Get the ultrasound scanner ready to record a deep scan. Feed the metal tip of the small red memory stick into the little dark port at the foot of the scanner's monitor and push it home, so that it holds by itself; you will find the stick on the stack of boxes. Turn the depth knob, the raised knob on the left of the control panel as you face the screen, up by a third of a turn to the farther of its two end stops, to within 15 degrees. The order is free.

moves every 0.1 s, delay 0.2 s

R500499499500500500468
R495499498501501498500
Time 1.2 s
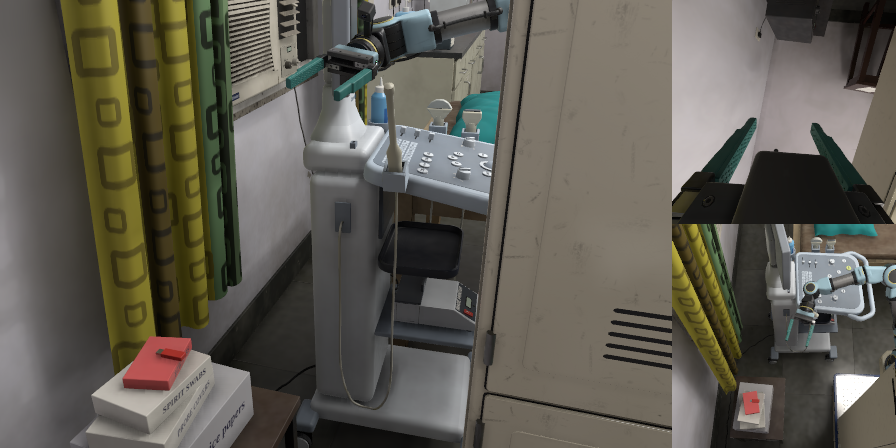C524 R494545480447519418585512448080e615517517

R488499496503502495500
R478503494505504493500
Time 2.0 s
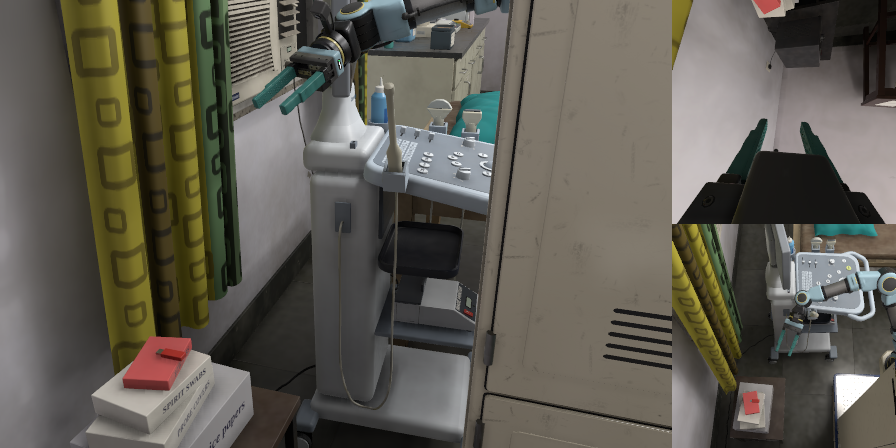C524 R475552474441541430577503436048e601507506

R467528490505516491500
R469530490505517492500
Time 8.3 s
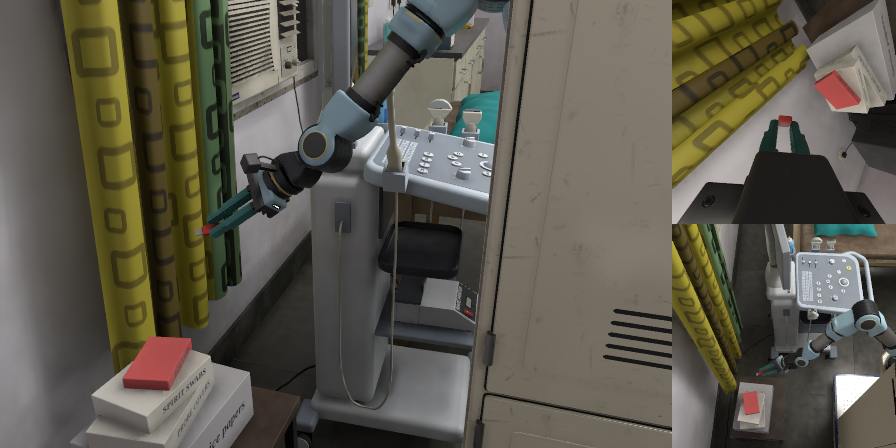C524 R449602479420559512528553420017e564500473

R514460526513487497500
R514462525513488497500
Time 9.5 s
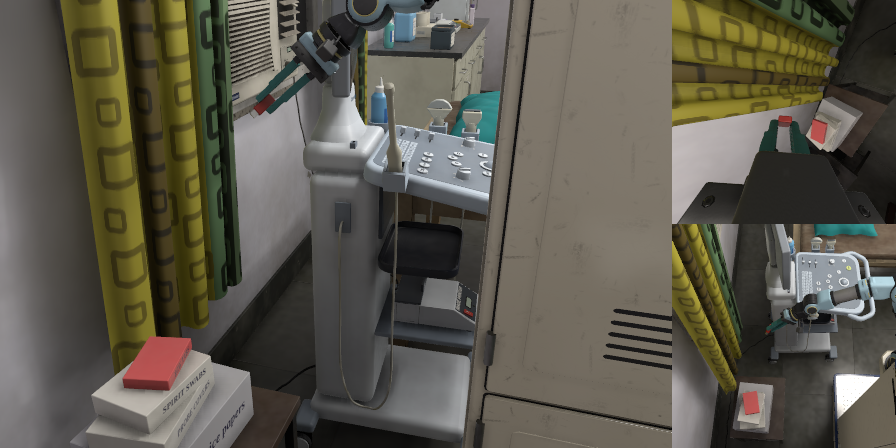C524 R472557511425566504565575490017e605492487

R541486521512486497500
R543490521513487498500
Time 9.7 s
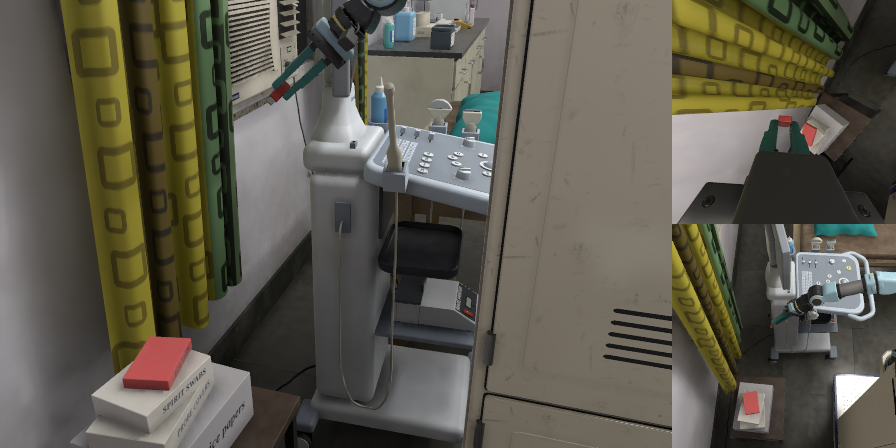C524 R480552516426567504567574504017e612492489

R543494521513487498500
R544496523513487497500
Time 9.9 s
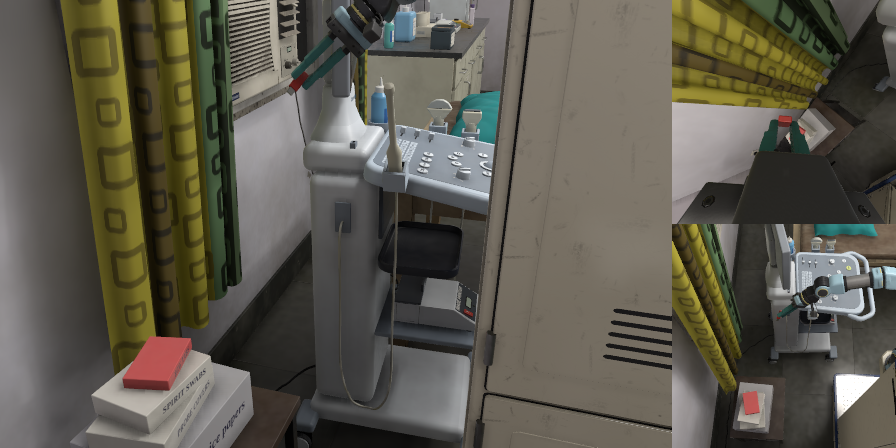C524 R489548521427568502567572518017e620494492

R541500525512487496500e532517514
R538503526512487496500e529519515
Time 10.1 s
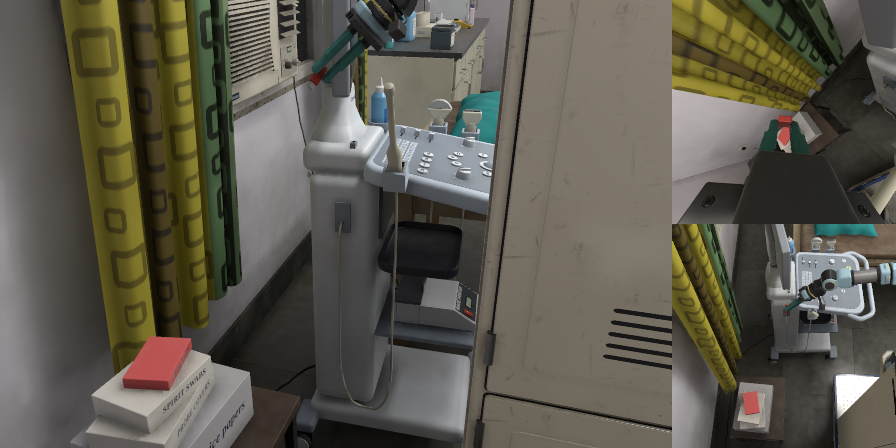C524 R498547526427568502565569532017e629496493

R535507529513488496500e524519514
R531509530514488496500
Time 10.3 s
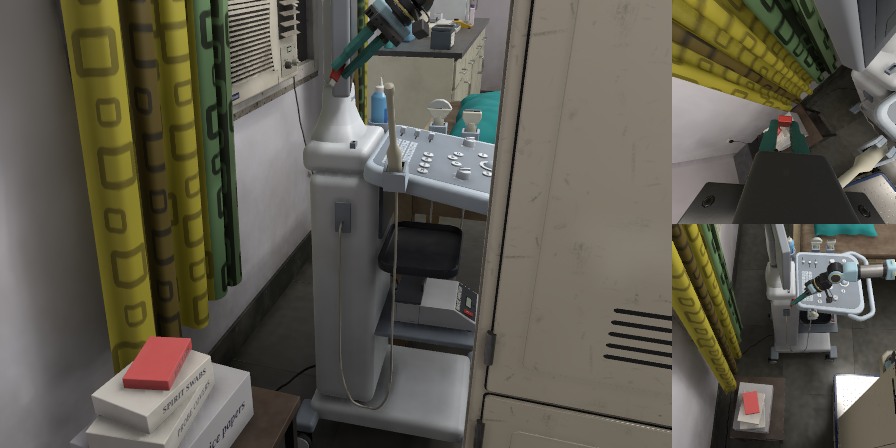C524 R507547532429570502563563545017e636499496

R527512532514488496500
R523514534513488495500
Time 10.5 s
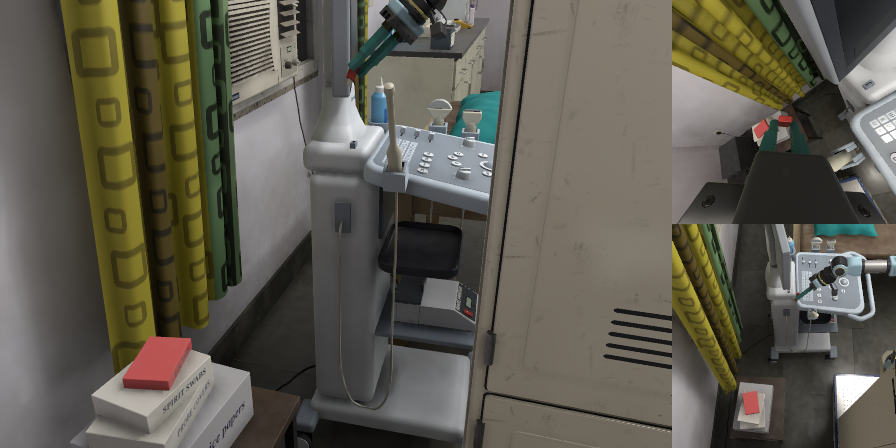C524 R515548538430571502560557556017e641503500

R519517535513489495500
R515519535514489495500
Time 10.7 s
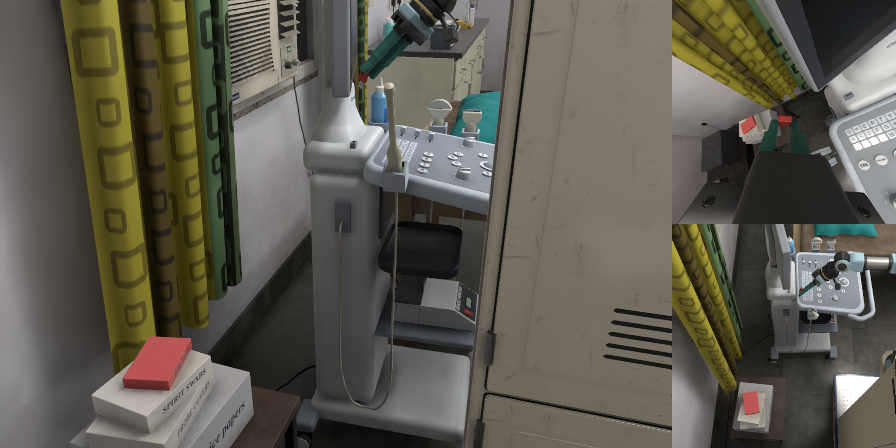C524 R521551545432573504556549567017e645507503

R511520535514489494500
R508521535514489493500e493519519
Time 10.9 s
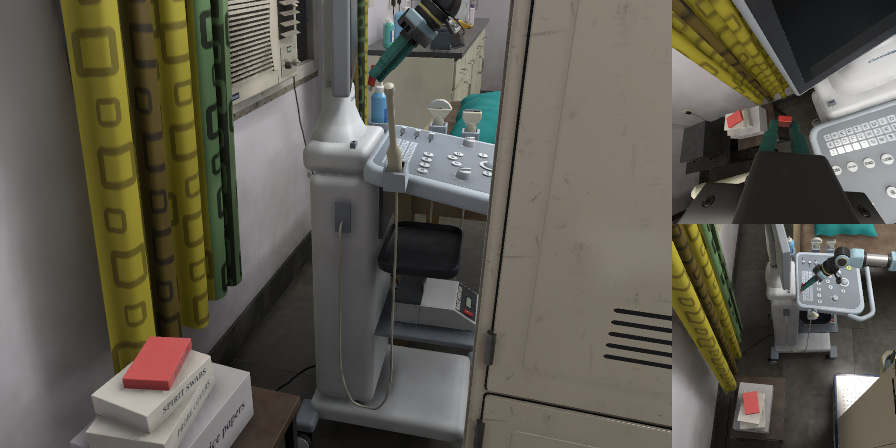C524 R525555553434575505551540576017e645511507

R504522533513489493500e491519519
R501523530513489494500
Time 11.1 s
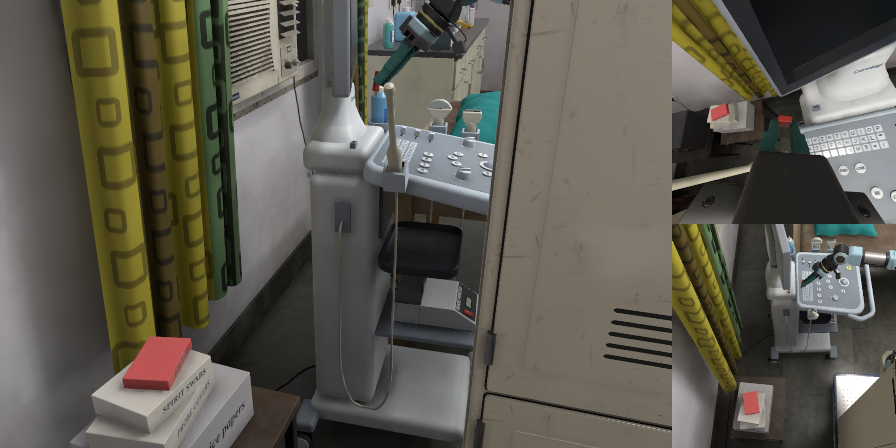C524 R527559561436577507545529584017e645515510

R498521524512490495500
R496518517510492495500
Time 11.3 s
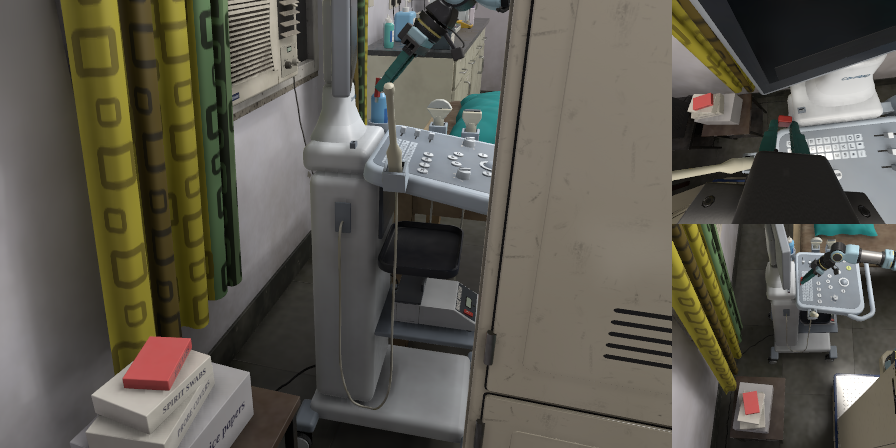C524 R528564568440579510539519590017e643520515

R494513510507494496500
R494510505505496497500
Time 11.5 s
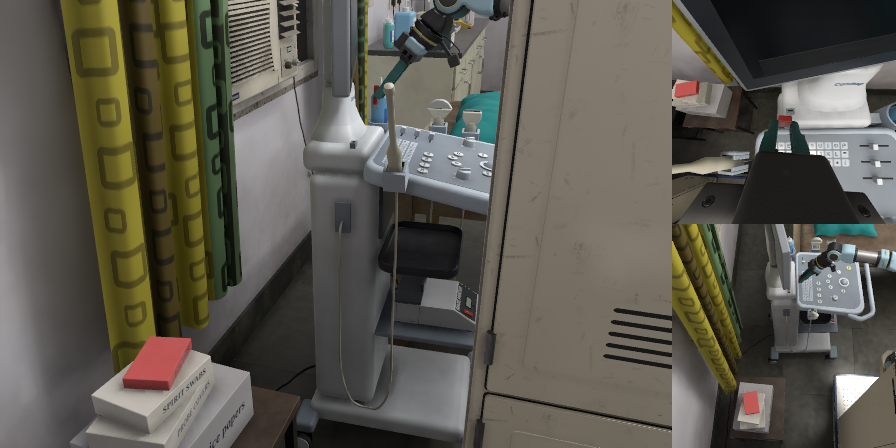C524 R528570574442580512532509594017e640523518

R497505502503498499500
hold
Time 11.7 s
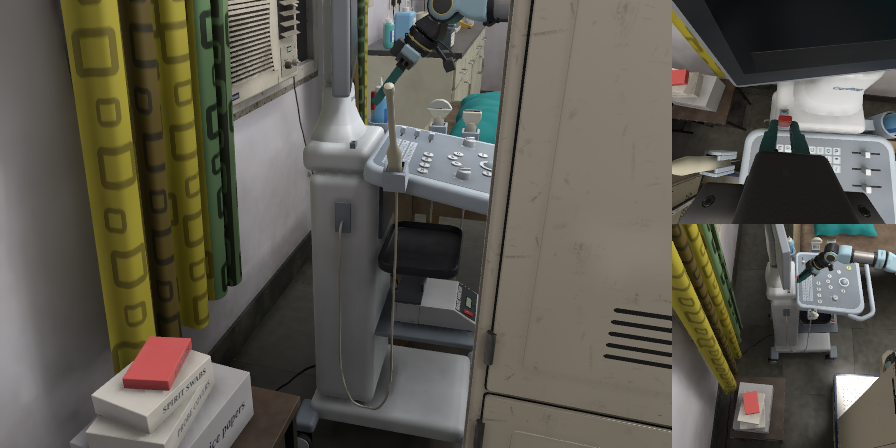C524 R526573577444581514527503596017e638524519

hold
hold
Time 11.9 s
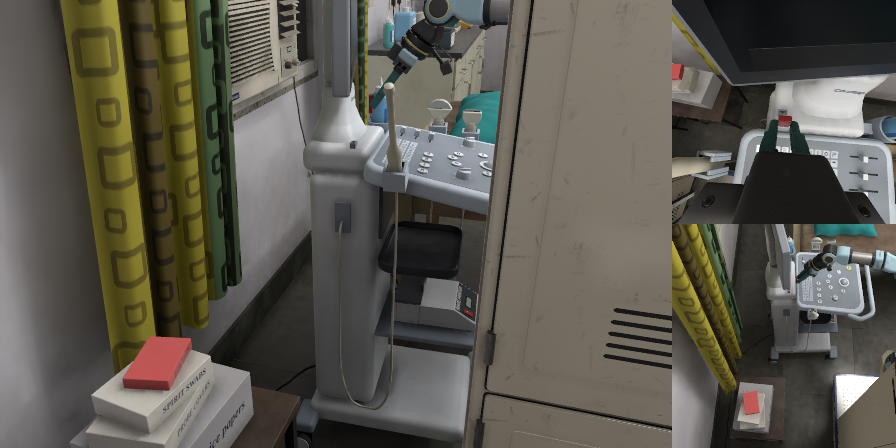C524 R525574577444582515526500597017e637524520

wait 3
R500499498
hold
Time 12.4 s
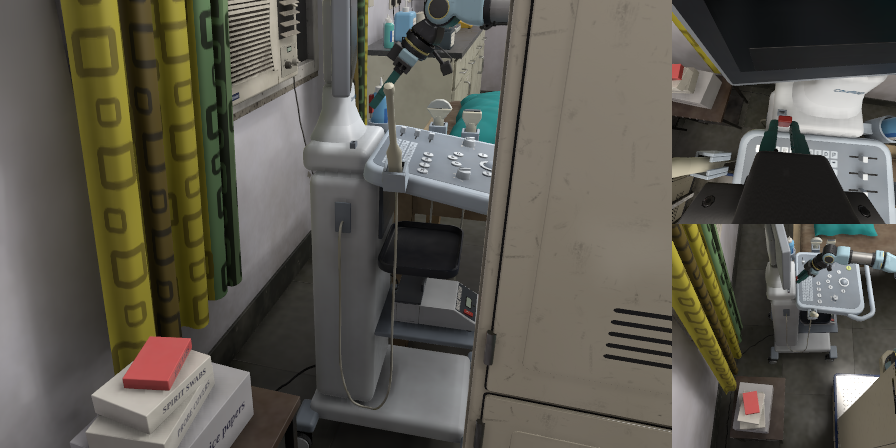C524 R525574577444582515526500597017e637524520

hold
hold
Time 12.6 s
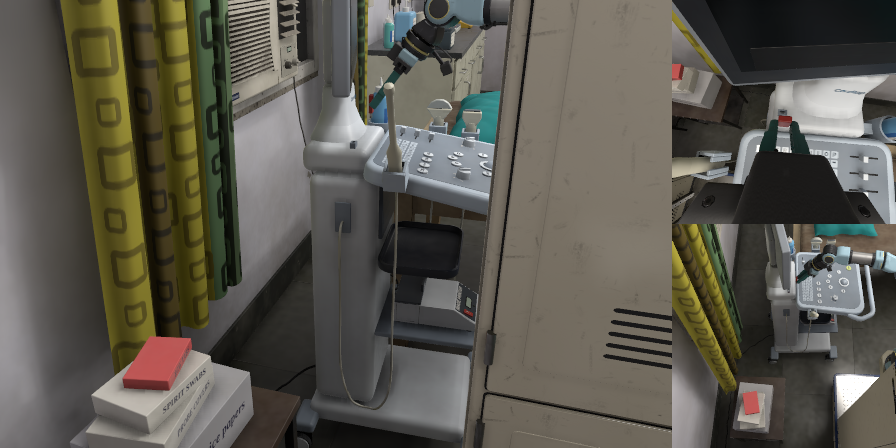C524 R525574577444582515526500597017e637524519

R494506502
R487513503
R483518504
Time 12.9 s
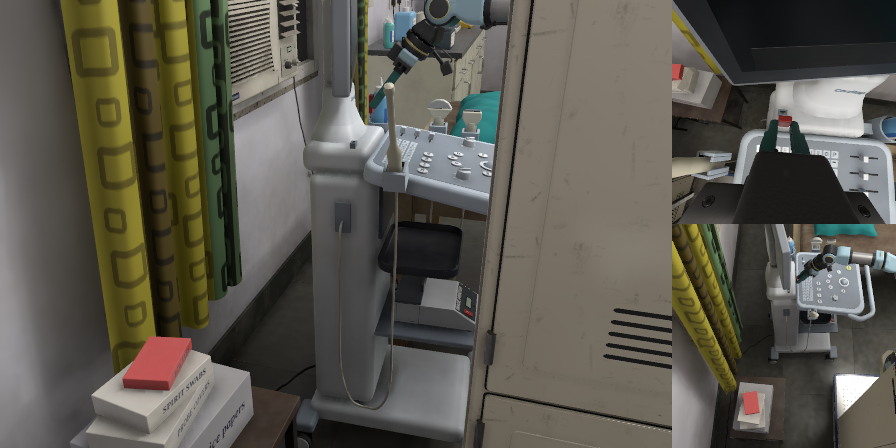C524 R525574577444582515526500597017e637524519

R482518504
R485518503
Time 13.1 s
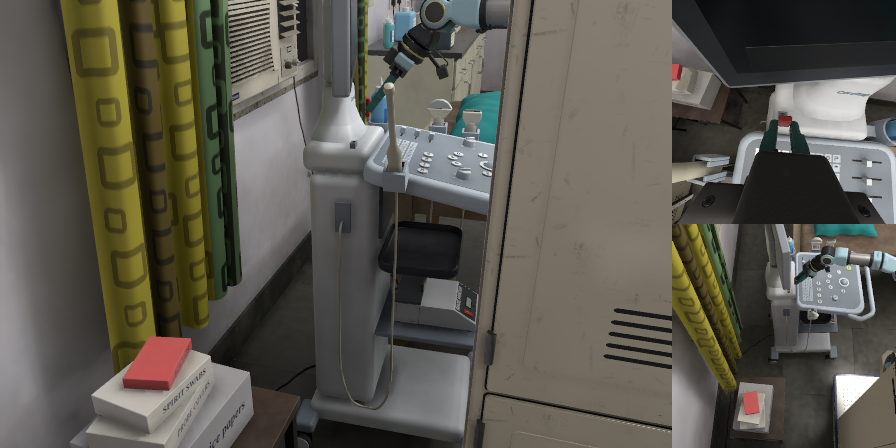C524 R523578578444582515526500597017e635525521

R490516502e493509506
R494512501e497508505
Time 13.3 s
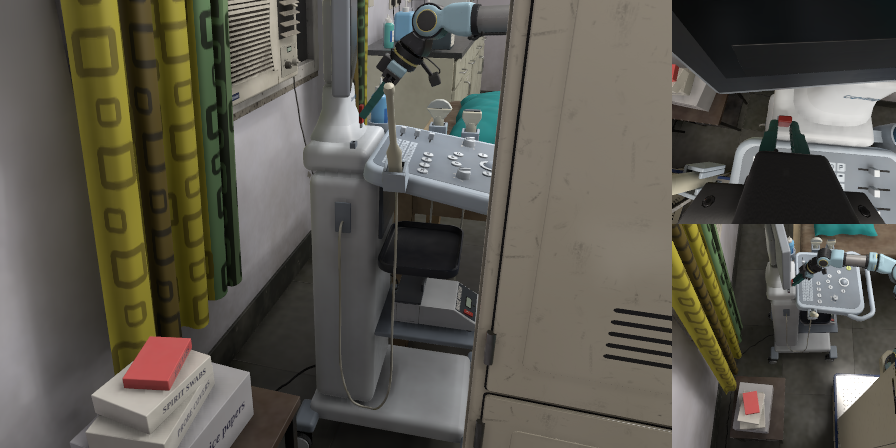C524 R519582578444582514526500597017e631527523

R497509500
hold
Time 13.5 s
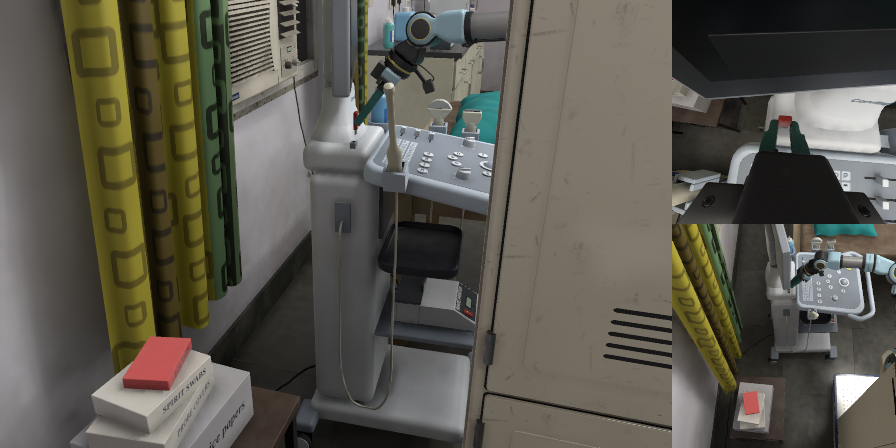C524 R516585579444582515526500597017e629529524

hold
R500499500
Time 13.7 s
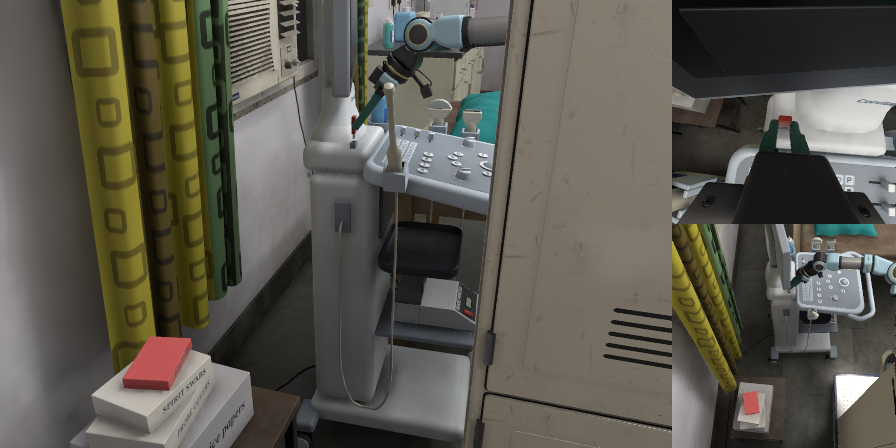C524 R516588579444582515526500597017e629530525

hold
hold
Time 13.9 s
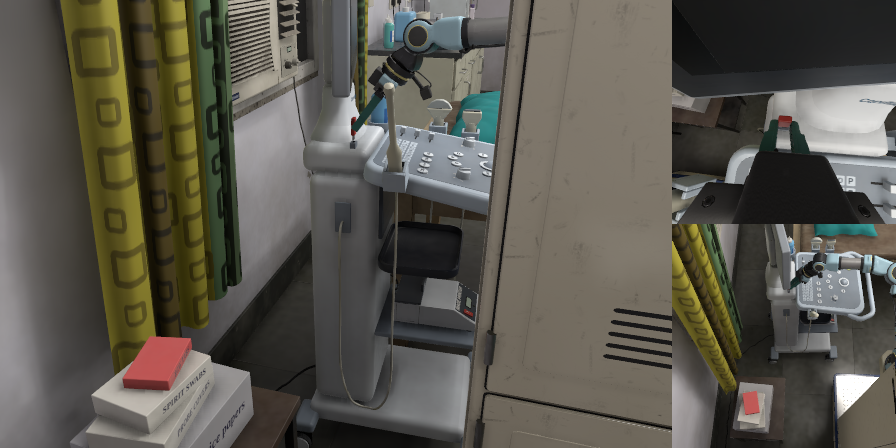C524 R515588579444582515526500597017e629530525

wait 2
R501501499
R501503499
R500503499
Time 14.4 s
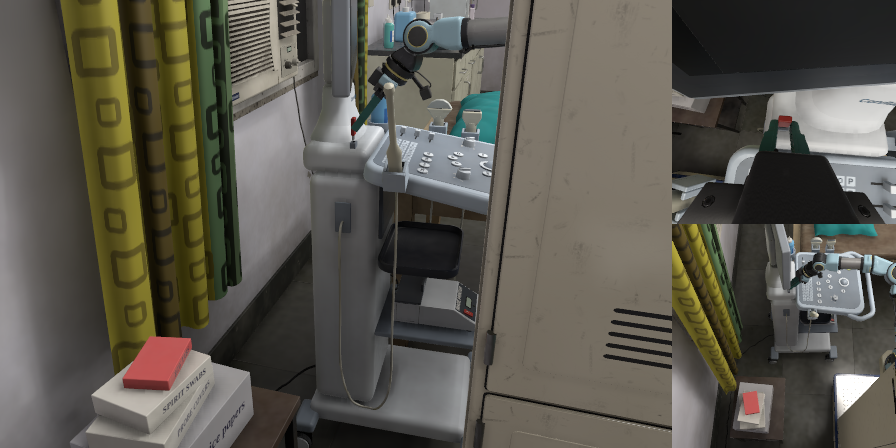C524 R515588579444582515526500597017e629531525

R500503499
R500504499
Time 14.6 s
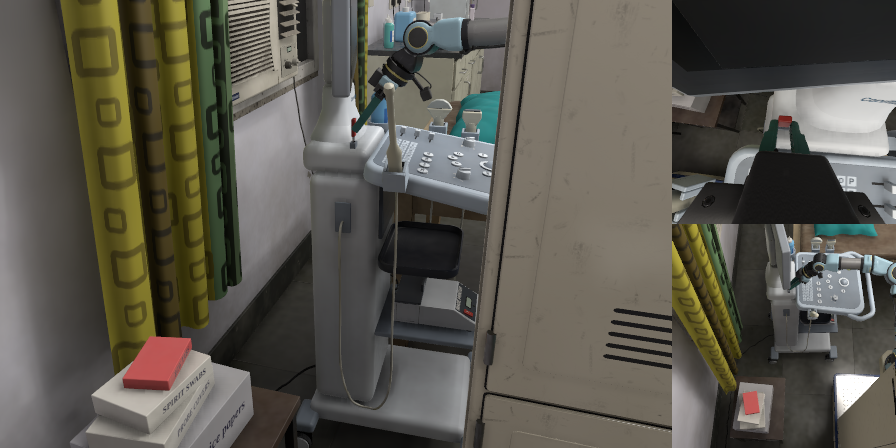C524 R515589579444582515526500597017e629531525

R501504500
R500504500
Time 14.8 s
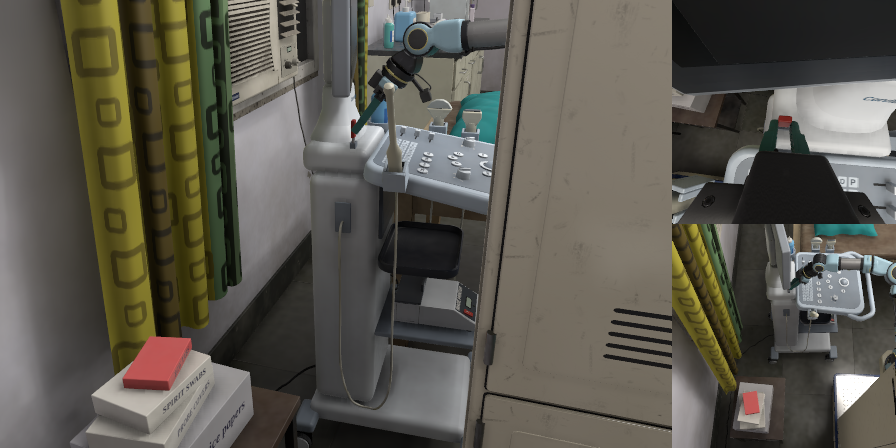C524 R515590579444582515526500597017e629531525

R500504499
R500504499
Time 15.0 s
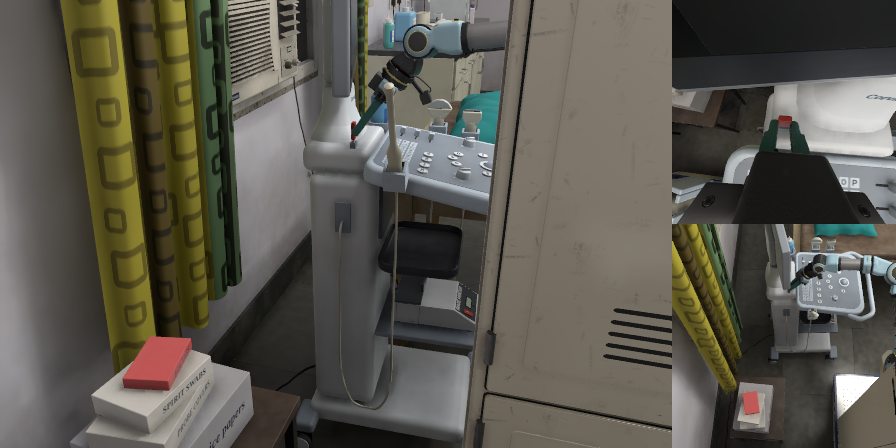C524 R515591579444582515526500597017e629531525

R500503499
R500499500500500500500
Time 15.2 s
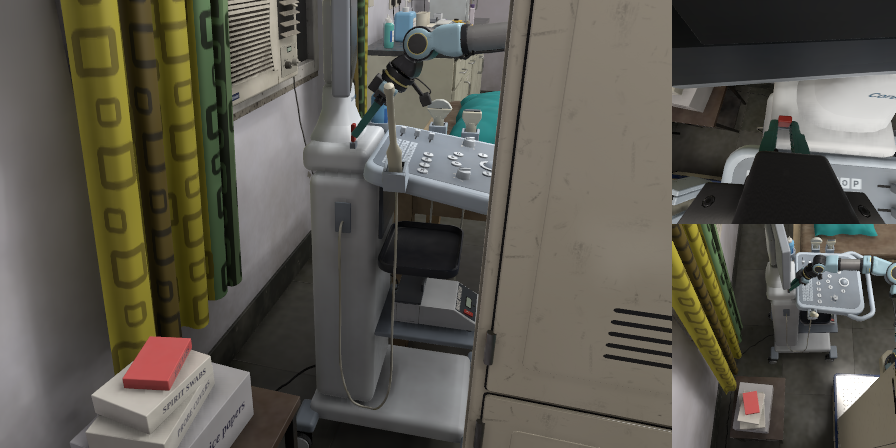C524 R515592579444582515526500597017e629532525

hold
hold
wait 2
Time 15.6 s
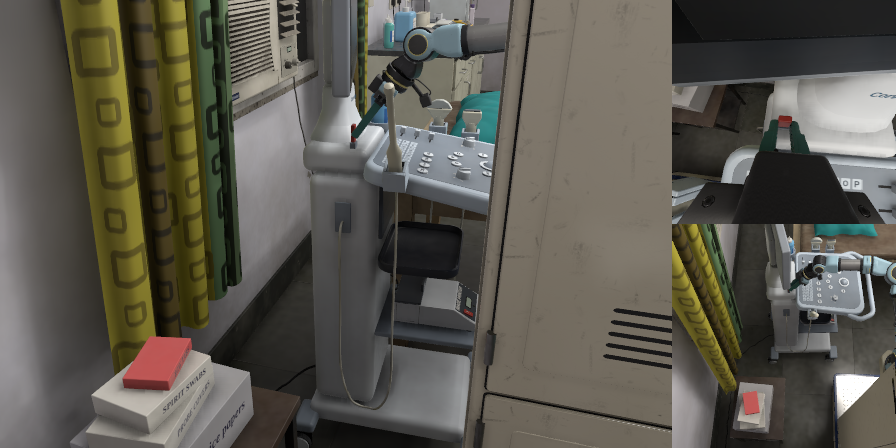C524 R515592579444581515526500597017e629532525

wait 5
R501498500
hold
hold
hold
R500498500500501500533
hold
hold
hold
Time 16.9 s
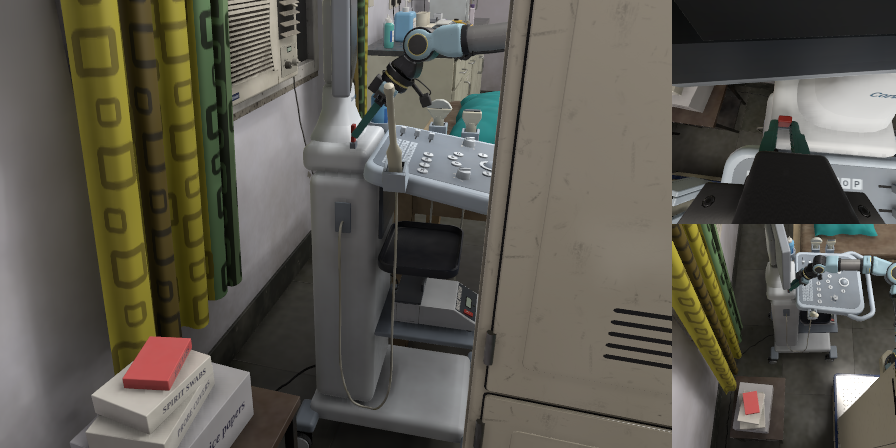C524 R515592579444581515526500597020e629531525

hold
hold
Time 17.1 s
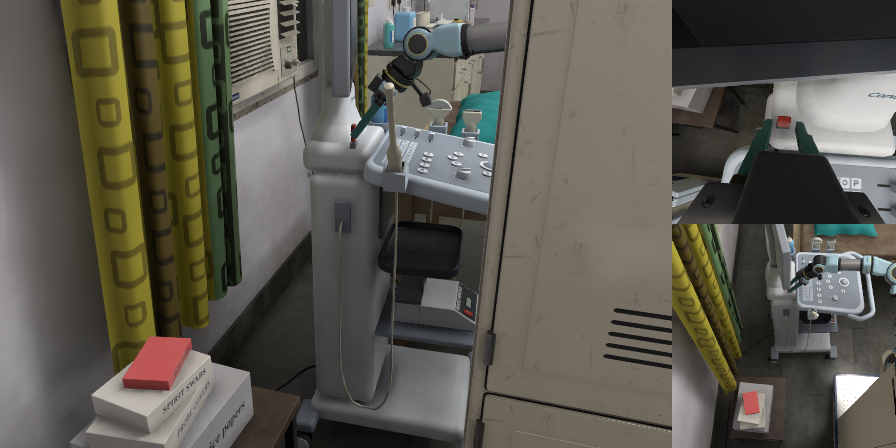C524 R515592579444581515527500596038e629531525

R505496498
R512489495
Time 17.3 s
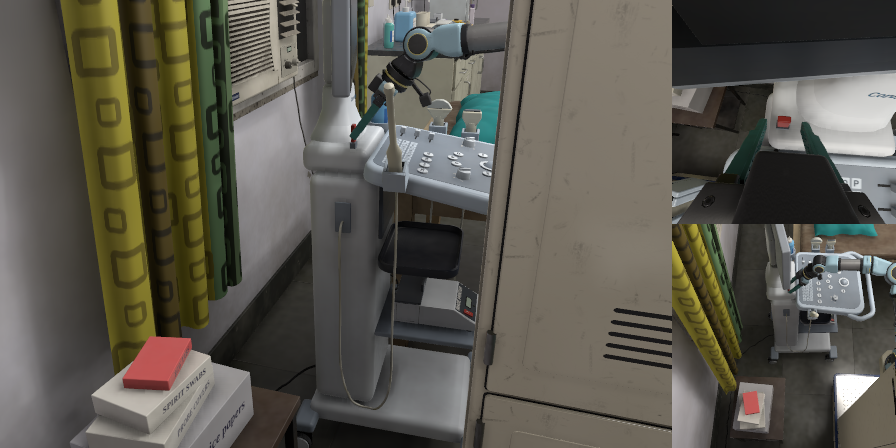C524 R515592579444581515527500596050e629531525

R522484492500500499500
R532483488499499498500
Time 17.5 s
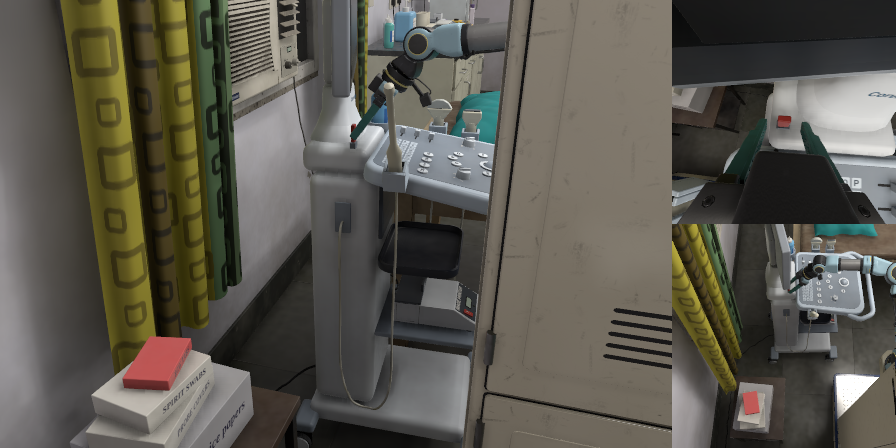C524 R516591579444581515526500596050e629531525

R541487485499499495500e528485484
R545496481498500492500e527485482
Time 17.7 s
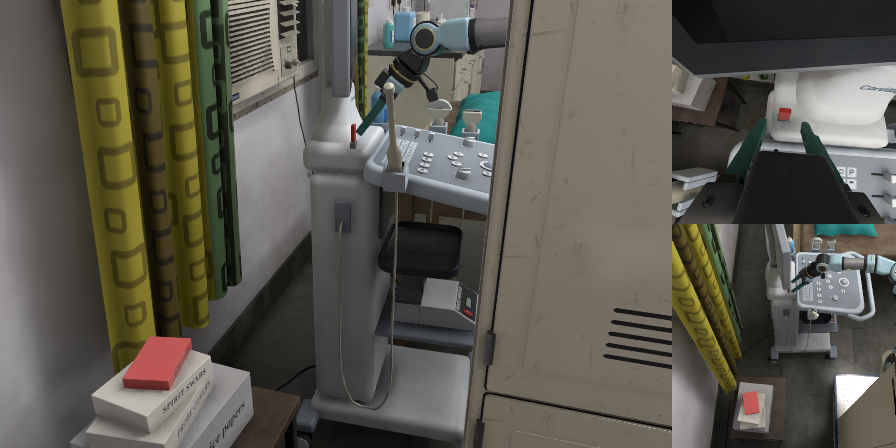C524 R520588577444582515527500596050e633528523

R547504479497500490500e524485482
R548508478496500489500e521486482
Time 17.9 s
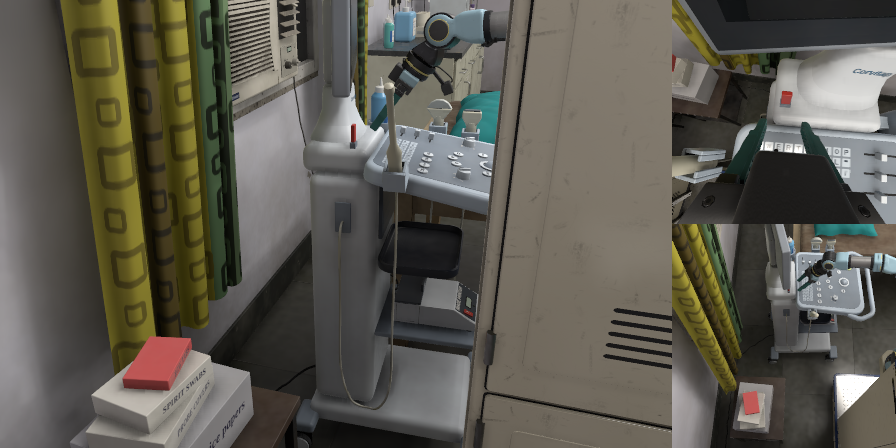C524 R529585575447584515526500597050e640525519

R548509478496500488500e519487481
R548510478496500488500e517487481
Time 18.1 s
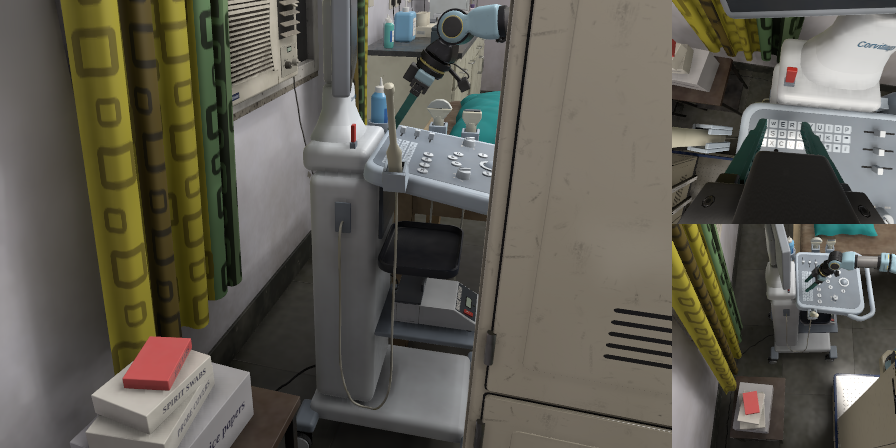C524 R539586571453587513526499597050e645521515

R549510478496500488500e517487481
R548511478496500488500e515488481
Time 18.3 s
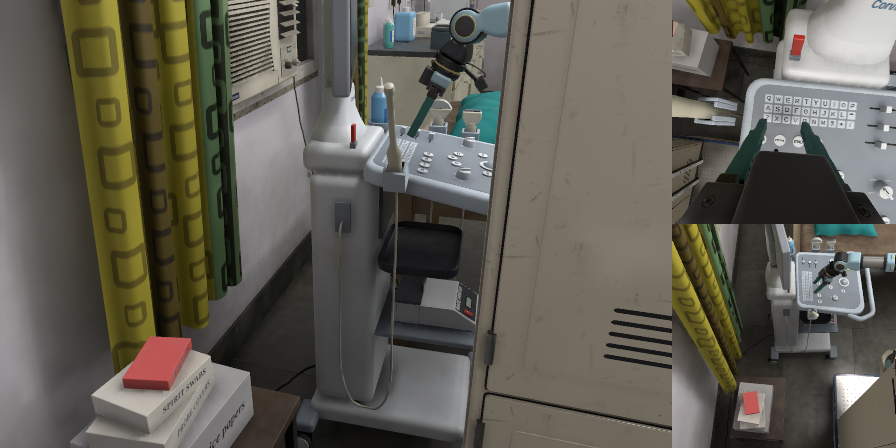C524 R550588566461591511526499596050e650518511

R542517481496500489500e512492486
R535525484497499490500e508497492
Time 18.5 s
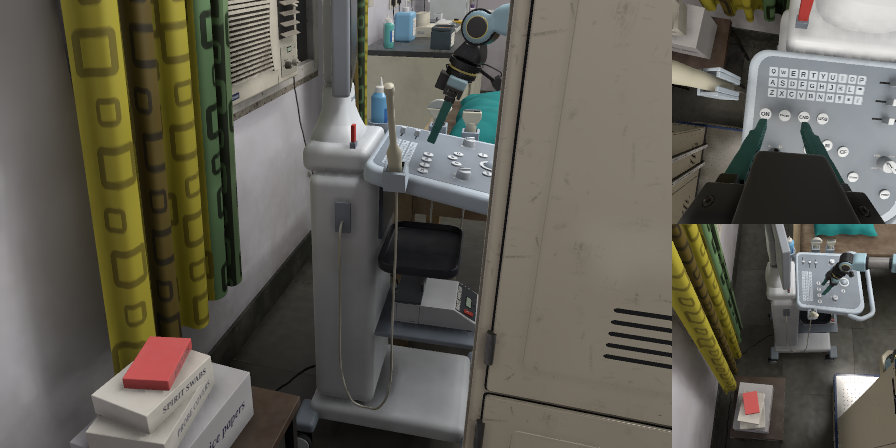C524 R561590562469595509526499596050e654515507

R523530489498499493500e504503500
R510531495
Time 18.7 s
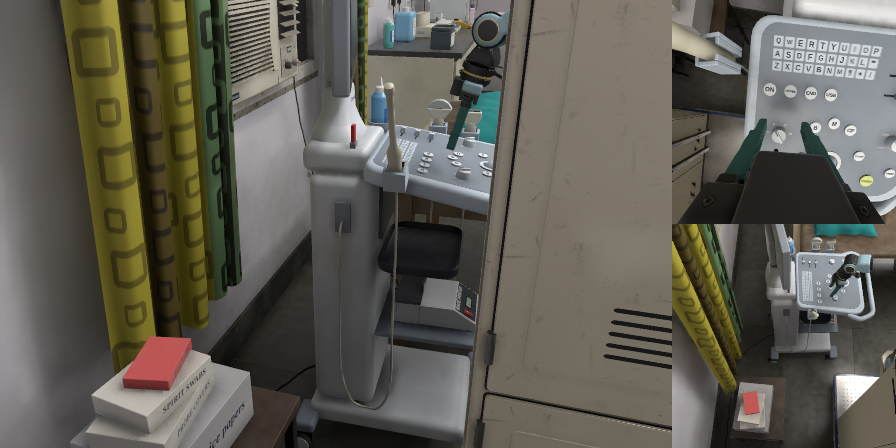C524 R570594558476597507526500596050e657513503

R501525499
R498518500500500499500
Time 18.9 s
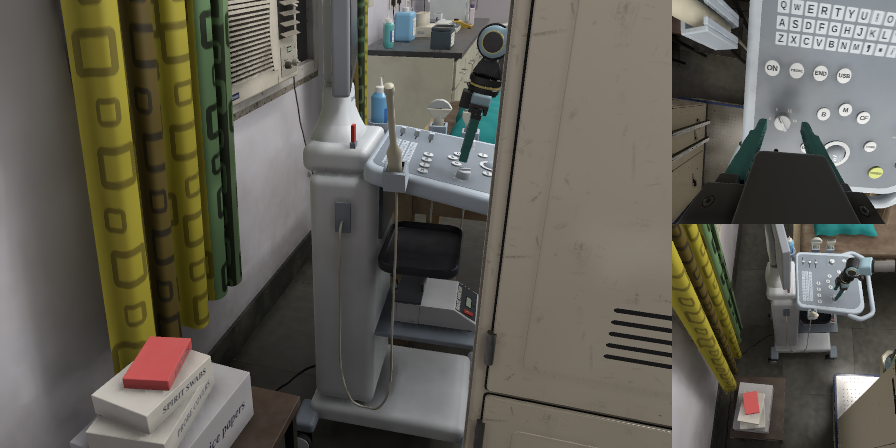C524 R575601555482598505525500597050e658514503

R498510500
hold
